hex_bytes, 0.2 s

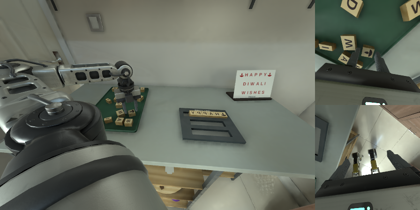R 344 208 36, 0 100 0, 61 0 -79, 110. L -139 353 422, -1 100 0, 93 1 36, 44. Base. Head 52 37. Camera 393, 0 61 80, 100 0 0

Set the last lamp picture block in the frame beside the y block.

8008008008008008000007FD80B85F80080080099F800800800800800
